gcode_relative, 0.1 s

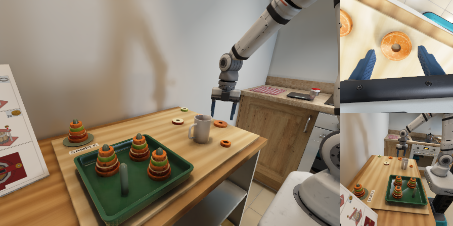R 458 -120 58, 0 1 -100, -87 -49 0, 71. Base. Camera 120 501 306, 69 -63 -34, -66 -75 4

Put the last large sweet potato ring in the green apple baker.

G91 G1 X0.9 Y-0.3 Z-8.2
